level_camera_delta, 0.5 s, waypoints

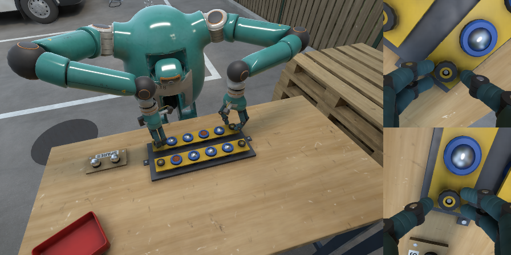R -165 580 534, -1 100 0, 54 0 -84, 32, tips 0 -25 146, 12 24 146, -12 24 146. L 135 582 609, 1 100 0, -82 1 58, 31, tips 0 24 145, 12 -23 146, -12 -24 146. Base. Camera 1493, -4 70 71, 100 5 0

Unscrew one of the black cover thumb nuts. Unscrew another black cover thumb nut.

R502507500499627500489t500506500i500496500m500496500 L502506501501628500492t500496500i500504500m500504500 B500500500
